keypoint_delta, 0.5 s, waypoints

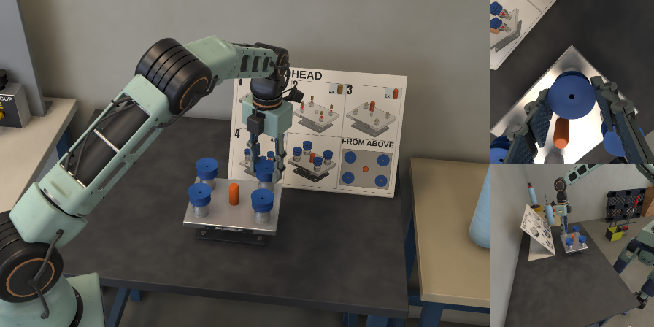R 49 960 1131, 1 100 0, 79 -1 -62, 49. Base. Camera 1930, 0 64 77, 100 0 0

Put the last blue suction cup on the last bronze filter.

R500507501506499493491499505 B500500500
